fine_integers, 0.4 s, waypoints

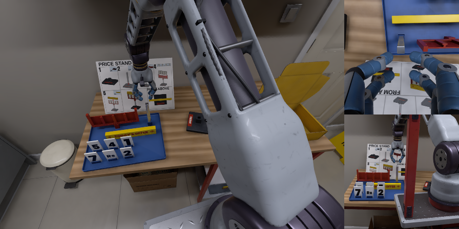R 817 123 1004, -1 0 -100, 11 99 0, 26, tips 18 -21 147, 18 21 147, -18 21 147, -18 -21 147. Base. Head -17 47. Camera 213 167 1505, 65 -19 -73, -29 -96 0
81716,12288,100353,-1756,-31307,36,2598,1842,-2098,14701,1842,2100,14702,-1842,2100,14701,-1842,-2103,14700,0,0,0,-2895,8253

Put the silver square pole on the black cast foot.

81593,12167,94004,-1753,-31329,3,2599,1842,-2092,14705,1842,2144,14710,-1842,2144,14710,-1842,-2148,14709,-2,-21,0,-2886,8253
